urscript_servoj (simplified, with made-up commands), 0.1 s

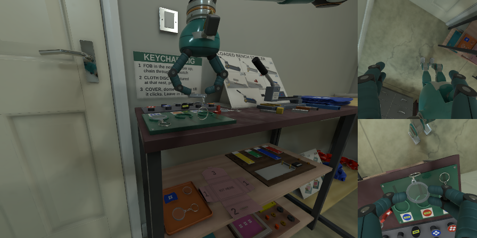R joints 128 109 -91 138 109 -87 1, 340 -313 79, 1 0 -100, 59 81 0, 37, tips 0 -28 130, 12 26 131, -12 26 130. L joints 159 86 -94 111 -50 105 -29, 374 232 271, 0 0 -100, 0 -100 0, 126, tips 0 75 145, 12 -74 147, -12 -74 147. Torso joints 398. Base. Head -46 15. Camera 163 -67 97, 67 -69 -25, -72 -70 0
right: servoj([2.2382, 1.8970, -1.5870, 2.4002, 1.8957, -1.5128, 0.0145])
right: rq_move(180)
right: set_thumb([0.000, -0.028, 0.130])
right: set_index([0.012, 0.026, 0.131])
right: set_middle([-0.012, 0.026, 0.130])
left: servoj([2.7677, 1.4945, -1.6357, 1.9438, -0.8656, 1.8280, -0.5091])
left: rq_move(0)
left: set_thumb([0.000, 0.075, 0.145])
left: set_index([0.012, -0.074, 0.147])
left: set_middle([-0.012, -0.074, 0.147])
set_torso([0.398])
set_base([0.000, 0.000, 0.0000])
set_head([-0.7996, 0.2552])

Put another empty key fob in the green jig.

right: servoj([2.1789, 1.8762, -1.6171, 2.3838, 1.8375, -1.4470, 0.0406])
right: rq_move(210)
right: set_thumb([0.000, -0.021, 0.127])
right: set_index([0.012, 0.021, 0.129])
right: set_middle([-0.012, 0.021, 0.128])
left: servoj([2.7665, 1.4939, -1.6360, 1.9421, -0.8661, 1.8274, -0.5104])
set_base([0.000, 0.000, 0.0001])
set_head([-0.7967, 0.2552])
